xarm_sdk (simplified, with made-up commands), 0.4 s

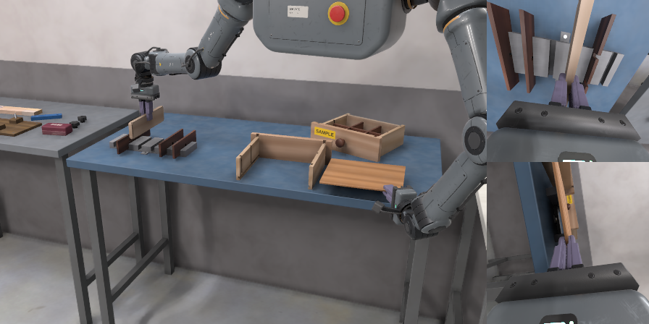R 216 -121 45, 77 63 -1, 1 1 100, 5. L 217 813 122, 0 1 -100, -23 97 1, 11. Base. Camera -1108 -471 654, 78 50 -37, 54 -84 -1
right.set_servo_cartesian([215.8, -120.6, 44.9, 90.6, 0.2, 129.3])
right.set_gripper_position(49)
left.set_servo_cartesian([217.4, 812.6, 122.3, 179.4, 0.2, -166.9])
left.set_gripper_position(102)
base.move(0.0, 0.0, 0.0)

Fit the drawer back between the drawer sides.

right.set_servo_cartesian([118.9, -140.5, 46.3, 90.2, 0.1, 129.4])
right.set_gripper_position(0)
left.set_servo_cartesian([239.3, 734.9, 148.2, 177.2, 1.0, -170.6])
left.set_gripper_position(3)
